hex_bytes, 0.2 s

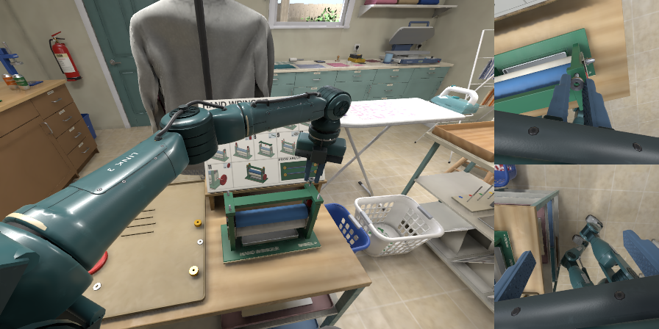R 391 219 90, 0 100 0, 42 0 -91, 110. L 181 354 420, 0 100 1, 94 0 -33, 16. Base. Head 21 36. Camera 574, 0 59 80, 100 0 0

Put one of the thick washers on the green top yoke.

8008008008008008000007FF7FC855800800800FFF800800800800800
